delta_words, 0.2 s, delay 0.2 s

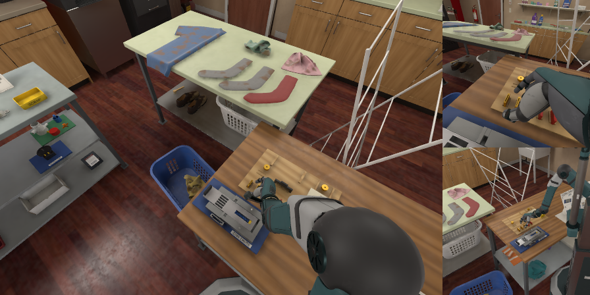R 130 736 322, -43 83 36, 64 0 77, 30, tips 15 15 125, 15 78 126, 6 43 74. Base. Head 85 55. Camera 825, 0 82 57, 100 0 0

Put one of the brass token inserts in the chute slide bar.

R right 1 up 1t500501499i500500500m500500499 B516500519 E500500
